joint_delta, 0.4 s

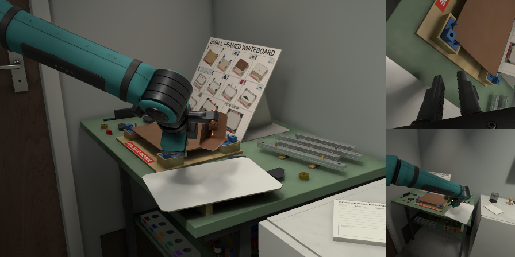R joints 42 0 115 46 73 -15, 579 -263 880, 45 52 -73, 53 51 68, 19. Base. Camera 58 -1116 1258, 52 80 -32, 83 -56 -5

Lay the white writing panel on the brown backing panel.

R546414587523356581500 B500500500
